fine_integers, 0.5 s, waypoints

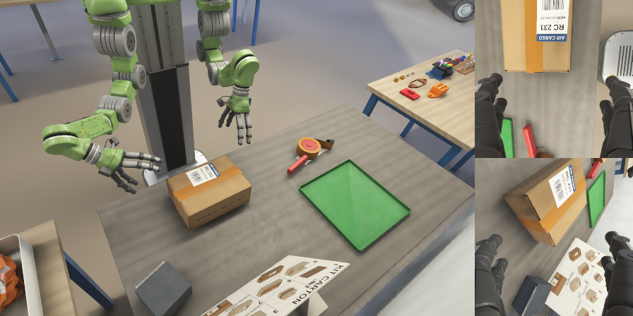R 500 -291 217, 37 67 -64, 30 57 77, 126, tips 18 -74 146, 18 74 147, -18 74 147, -18 -74 146. L 472 67 233, 20 -24 -95, -98 1 -21, 126, tips 19 74 147, 18 -74 147, -18 -74 147, -18 74 147. Base. Camera 1091 -368 910, -54 41 -73, 54 84 7
49952,-29138,21679,6548,25863,12067,12610,1836,-7371,14630,1842,7401,14681,-1842,7429,14655,-1842,-7402,14621,47225,6742,23285,21378,-22175,4887,12610,1860,7445,14690,1842,-7408,14684,-1842,-7412,14676,-1842,7422,14691,0,0,0

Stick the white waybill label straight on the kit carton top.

done
